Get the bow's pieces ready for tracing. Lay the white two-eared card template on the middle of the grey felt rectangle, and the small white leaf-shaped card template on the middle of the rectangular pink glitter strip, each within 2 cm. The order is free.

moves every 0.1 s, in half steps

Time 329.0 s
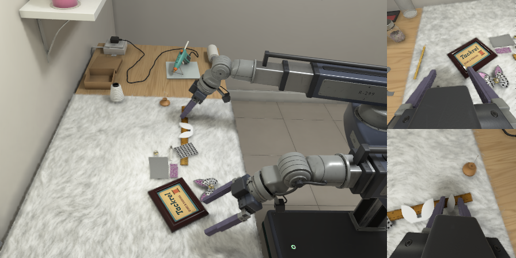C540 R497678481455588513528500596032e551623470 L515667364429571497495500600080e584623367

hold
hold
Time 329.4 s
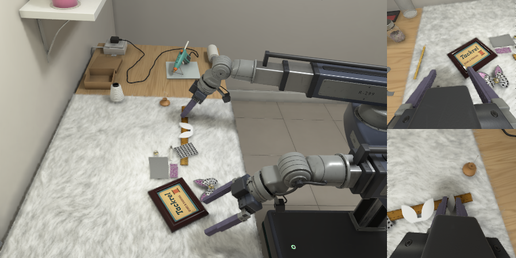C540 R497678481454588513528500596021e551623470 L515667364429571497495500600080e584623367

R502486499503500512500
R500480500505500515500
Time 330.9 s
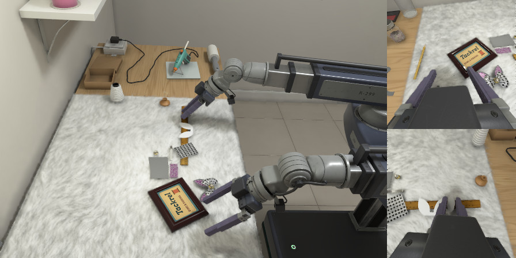C540 R497672471439579503504499600021e560623467 L515667364429571497495500600080e584623367

R496498441500456500500
R496498441500456500500
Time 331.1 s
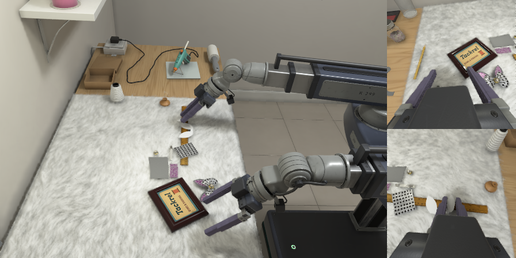C540 R496672466439579494489499599021e559623467 L515667364429571497495500600080e584623367

R496498441500456500500
R497498438500456500500
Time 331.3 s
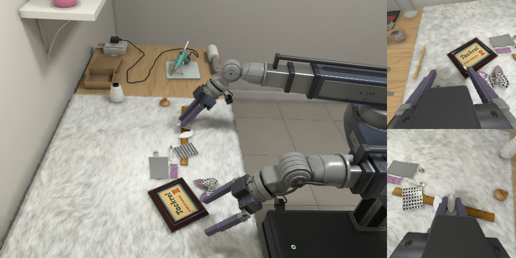C540 R496672460441579486475499597021e558623466 L515667364429571497495500600080e584623367

R495498439497456499500
R498498440499456498500
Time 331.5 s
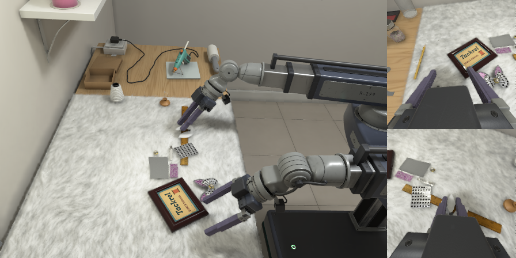C540 R495672454444579477462500592021e556623466 L515667364429571497495500600080e584623367

R496498441500456500500
R498498440500456500500
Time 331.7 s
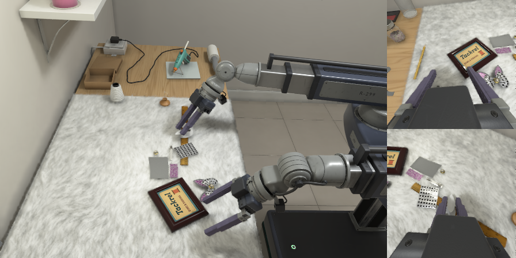C540 R495672448447579469449499586021e553623466 L515667364429571497495500600080e584623367

R496498441500456500500
R497498442500456500500
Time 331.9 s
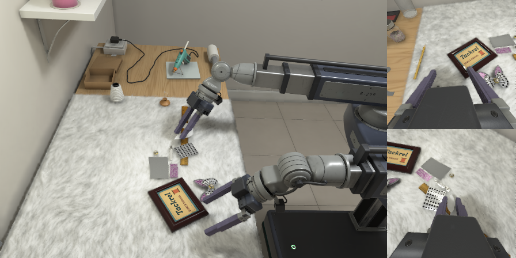C540 R494672443452579462437499577021e550623465 L515667364429571497495500600080e584623367

R498498440500456500500
R498498440499456498500
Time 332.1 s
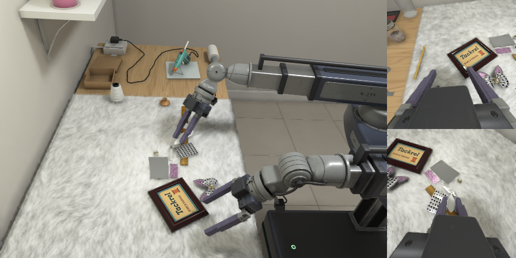C540 R494672437458579456426499567021e546623464 L515667364429571497495500600080e584623367

R499498442499456498500
R497498442500456500500
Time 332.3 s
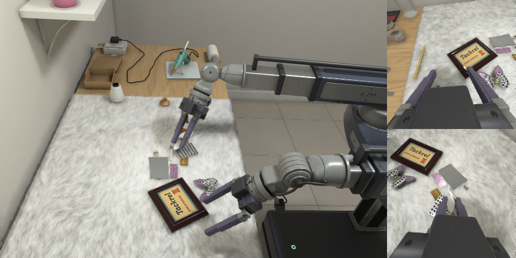C540 R494672433464579451419500559021e541623462 L515667364429571497495500600080e584623367

R499498442500456500500
R498498440500456500500
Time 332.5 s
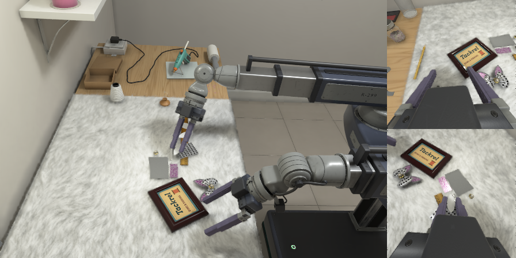C540 R494672426473579446410499544021e537623460 L515667364429571497495500600080e584623367

R499498442500456500500
R497500442502456499500
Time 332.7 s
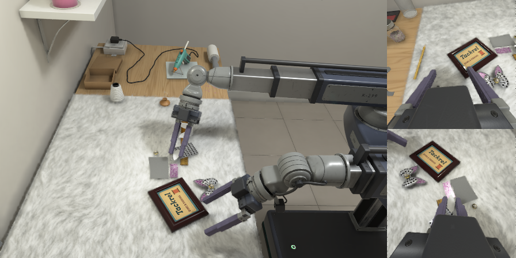C540 R493673420481580442405499530021e531623457 L515667364429571497495500600080e584623367

R498504444504458498500
R497508449507462497500
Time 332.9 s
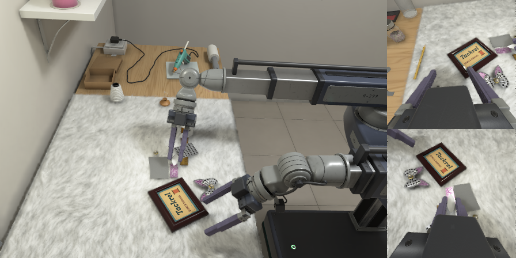C540 R493673415490581442401499517021e526623453 L515667364429571497495500600080e584623367

R500508459508470499500
R500508474508480499500
